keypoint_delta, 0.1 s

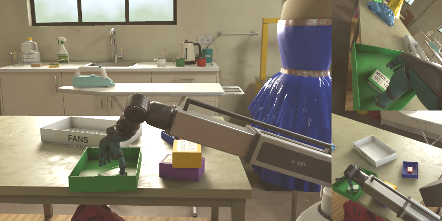R -176 424 1059, -1 100 -1, -72 0 69, 85, tips 15 -4 121, 21 93 122, 4 98 123, -13 93 120, -28 92 103. Camera 474, 0 23 97, 100 1 0

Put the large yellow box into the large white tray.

R528461504512501504487501497t500494501i500510497m500506500r501509500l500508496
